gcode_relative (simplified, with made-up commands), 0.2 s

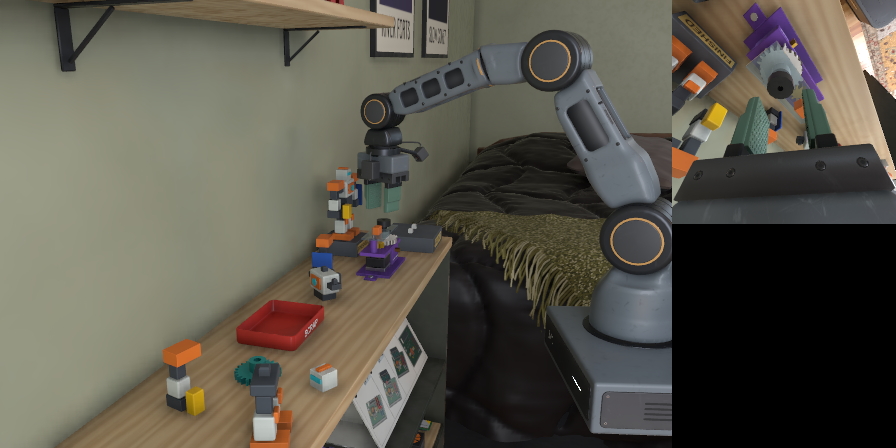R 496 -238 135, 1 0 -100, -77 64 -1, 38. Camera 460 1000 414, 10 -96 -25, -99 -10 -2

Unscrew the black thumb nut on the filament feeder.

G91 G1 X-3.5 Y-2.8 Z-12.0 A0.1 B0.0 C-5.3 S37.6
